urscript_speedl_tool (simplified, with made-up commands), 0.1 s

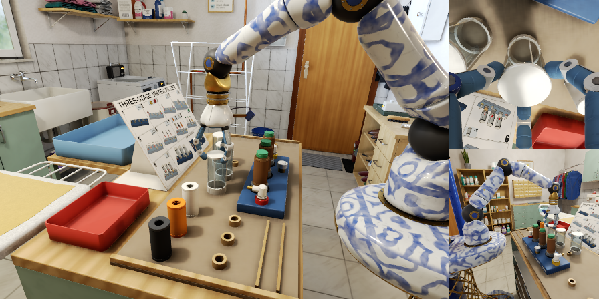R -15 295 691, 1 100 -1, -44 0 -90, 51, tips 0 -32 146, 29 17 146, -30 17 146. Base. Camera 422, 1 37 93, 100 -2 0

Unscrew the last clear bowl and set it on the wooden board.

speedl(in_tool([-0.002, 0.003, 0.018, 0.00, 0.00, 0.00]), a=5)
rq_move(190)
set_thumb([0.000, 0.000, 0.000])
set_index([0.000, 0.000, 0.000])
set_middle([0.000, 0.000, 0.000])
set_base([0.000, 0.000, 0.00])
